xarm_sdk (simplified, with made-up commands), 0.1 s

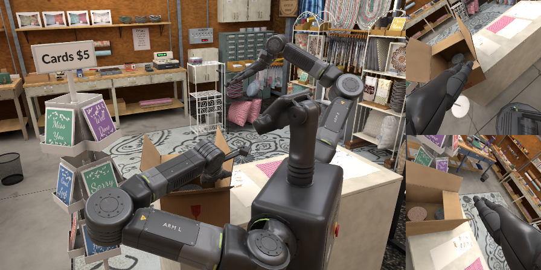R 329 -470 567, 0 0 -100, 100 0 0, 30, tips 55 104 75, 27 145 95, 5 153 102, -17 145 97, -40 121 88. L 232 -51 331, -25 -7 -97, -60 79 10, 29, tips 54 -104 74, 27 -144 97, 5 -153 102, -17 -145 97, -40 -124 84. Camera -143 706 884, 48 -80 -37, -87 -50 -3
right.set_servo_cartesian([329.5, -470.2, 567.1, 180.0, -0.2, 90.0])
right.set_gripper_position(270)
right.move_thumb(55.1, 103.8, 74.5)
right.move_index(26.9, 145.1, 95.3)
right.move_middle(4.7, 153.4, 102.0)
right.move_ring(-17.3, 145.0, 97.3)
right.move_little(-39.6, 120.9, 87.8)
left.set_servo_cartesian([232.3, -51.1, 330.6, 174.3, -14.0, -141.4])
left.set_gripper_position(259)
left.move_thumb(54.4, -104.2, 74.4)
left.move_index(26.9, -143.6, 96.8)
left.move_middle(4.8, -153.3, 101.6)
left.move_ring(-17.3, -145.1, 97.3)
left.move_little(-40.5, -123.8, 84.4)

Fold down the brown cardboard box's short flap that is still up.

right.set_servo_cartesian([329.5, -470.3, 567.1, 180.0, -0.1, 90.0])
right.set_gripper_position(269)
right.move_thumb(55.1, 103.7, 74.9)
right.move_index(26.8, 145.4, 95.2)
right.move_middle(4.8, 153.0, 102.3)
right.move_ring(-17.3, 144.4, 97.6)
right.move_little(-39.7, 122.7, 85.6)
left.set_servo_cartesian([237.3, -4.8, 312.3, 174.2, -13.8, -142.2])
left.set_gripper_position(262)
left.move_thumb(56.0, -104.2, 74.4)
left.move_index(27.2, -144.5, 95.9)
left.move_middle(4.8, -153.4, 101.4)
left.move_ring(-17.3, -144.6, 98.0)
left.move_little(-39.9, -123.8, 84.5)
